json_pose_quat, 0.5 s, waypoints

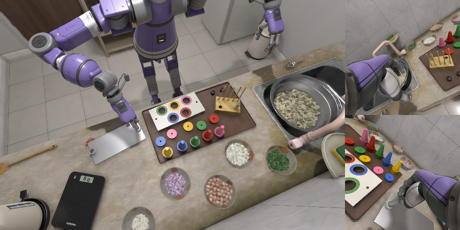R 430 -268 118, 1 0 -100, 97 24 1, 1, tips 15 39 123, 23 54 125, 6 55 123, -10 41 61. L 332 402 267, 0 0 -100, -100 -7 0, 60, tips 15 -9 124, 24 -85 126, 6 -85 125, -10 -40 66. Base. Camera 806 -199 855, -42 13 -90, 34 94 -2
{"right": {"position": [0.430, -0.268, 0.118], "rotation": [0.001, 0.615, 0.789, 0.003], "gripper": 0.001, "thumb": [0.015, 0.039, 0.123], "index": [0.023, 0.054, 0.125], "middle": [0.006, 0.055, 0.123], "ring": [-0.010, 0.041, 0.061]}, "left": {"position": [0.332, 0.402, 0.267], "rotation": [0.000, 0.731, -0.682, 0.000], "gripper": 0.060, "thumb": [0.015, -0.009, 0.124], "index": [0.024, -0.085, 0.126], "middle": [0.006, -0.085, 0.125], "ring": [-0.010, -0.040, 0.066]}, "base": [0.000, 0.000, 0.000]}

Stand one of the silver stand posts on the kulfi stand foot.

{"right": {"position": [0.427, -0.270, 0.088], "rotation": [-0.002, 0.615, 0.788, 0.000], "gripper": 0.000, "thumb": [0.016, 0.042, 0.122], "index": [0.023, 0.054, 0.124], "middle": [0.006, 0.056, 0.125]}, "left": {"position": [0.333, 0.401, 0.267], "index": [0.024, -0.084, 0.126], "middle": [0.007, -0.085, 0.126]}}
